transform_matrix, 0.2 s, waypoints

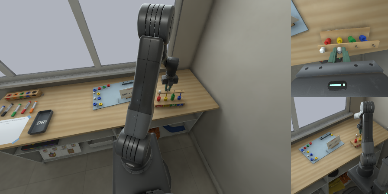R 464 -305 163, 0 0 -100, -11 -99 0, 17. Base. Head -11 49. Camera -92 -17 764, 64 -13 -75, -20 -98 0
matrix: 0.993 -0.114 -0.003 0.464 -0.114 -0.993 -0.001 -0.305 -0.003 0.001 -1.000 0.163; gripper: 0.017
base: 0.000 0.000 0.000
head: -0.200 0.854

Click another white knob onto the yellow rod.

matrix: 0.993 -0.115 -0.004 0.463 -0.115 -0.993 -0.001 -0.304 -0.004 0.002 -1.000 0.157; gripper: 0.000
base: 0.000 0.000 -0.001
head: -0.197 0.852
